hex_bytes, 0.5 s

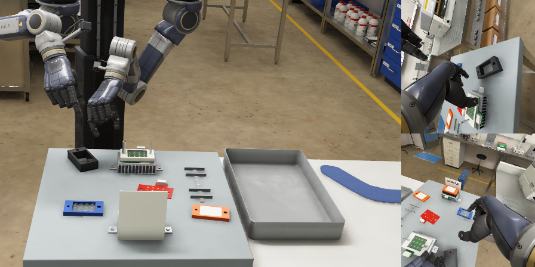R -253 591 1360, 42 90 5, 11 0 -99, 39, tips 15 10 124, 15 84 125, 6 43 74, -10 40 66, -21 39 59. L -204 709 1497, 28 94 -22, 63 -1 78, 40, tips 15 -9 125, 15 -85 126, 6 -44 74, -10 -40 65, -21 -39 59. Base. Camera 815, 4 42 91, 100 -10 0

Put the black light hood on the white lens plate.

80080080080080080097E8008008008008008008008008008008008008008008009E056E8AD974581AB98A77F384B8027F97A67FC80080180F8008018107FF80080E800800800
